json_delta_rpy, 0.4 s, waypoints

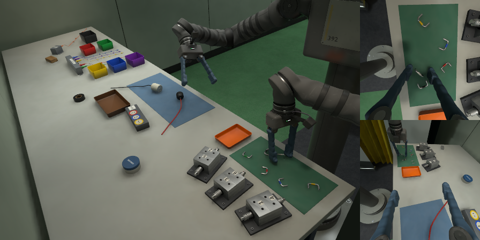R 487 -376 161, 37 70 -61, 93 -26 27, 124. L 509 17 22, 11 14 -98, 93 -37 5, 43. Camera 1127 309 667, -48 -64 -59, -74 66 -11

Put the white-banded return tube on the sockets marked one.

{"left": {"position": {"x": 1.6, "y": 0.2, "z": 2.2}, "rotation": {"roll": 6.0, "pitch": 0.9, "yaw": -32.0}}}
